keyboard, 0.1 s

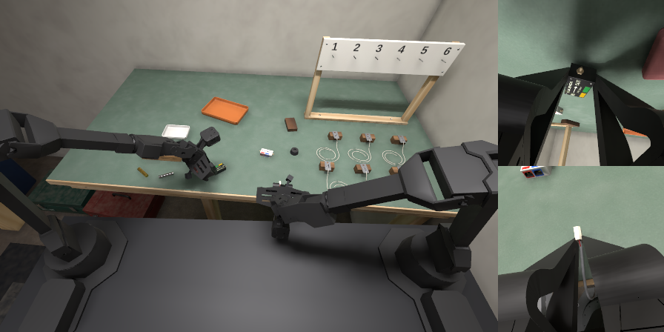R 101 615 401, 5 66 75, 100 3 -9, 5. L -123 615 474, 44 85 28, -56 2 83, 24. Camera 640, 0 78 62, 100 0 0

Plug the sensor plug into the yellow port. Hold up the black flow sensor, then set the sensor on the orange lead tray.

R> r11 w1 k2 e4 j5 x4 L> a1 r8 w1 e3 j1 x4
